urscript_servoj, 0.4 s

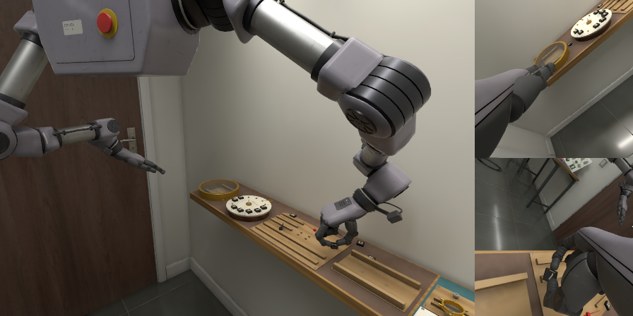R joints -30 55 90 98 -73 -127, 181 -464 49, 10 9 -99, -29 96 6, 5, tips 15 31 108, 22 58 109, 5 44 63, -12 42 56, -28 40 51. L joints -40 10 131 27 -58 -33, 241 239 108, 0 0 -100, -82 57 0, 29, tips 56 -104 75, 30 -143 96, 5 -153 102, -20 -145 97, -44 -123 85. Torso joints 660. Base. Camera -477 -454 466, 89 36 -28, 37 -93 0
servoj([-0.5241, 0.9659, 1.5747, 1.7065, -1.2682, -2.2090]) # right
rq_move(240) # right
set_thumb([0.015, 0.031, 0.108]) # right
set_index([0.022, 0.058, 0.109]) # right
set_middle([0.005, 0.044, 0.063]) # right
set_ring([-0.012, 0.042, 0.056]) # right
set_little([-0.028, 0.040, 0.051]) # right
servoj([-0.6896, 0.1784, 2.2844, 0.4752, -1.0208, -0.5813]) # left
rq_move(177) # left
set_thumb([0.056, -0.104, 0.075]) # left
set_index([0.030, -0.143, 0.096]) # left
set_middle([0.005, -0.153, 0.102]) # left
set_ring([-0.020, -0.145, 0.097]) # left
set_little([-0.044, -0.123, 0.085]) # left
set_torso([0.660])
set_base([0.000, 0.000, 0.0000])

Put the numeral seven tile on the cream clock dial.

servoj([-0.4009, 0.7453, 1.8753, 1.3927, -1.5632, -2.0095]) # right
rq_move(255) # right
set_thumb([0.017, 0.038, 0.106]) # right
set_index([0.021, 0.052, 0.106]) # right
set_middle([0.005, 0.045, 0.063]) # right
set_little([-0.027, 0.040, 0.051]) # right
rq_move(178) # left
set_thumb([0.055, -0.104, 0.075]) # left
set_index([0.030, -0.143, 0.097]) # left
set_middle([0.005, -0.153, 0.103]) # left
set_base([0.000, 0.000, -0.0002])
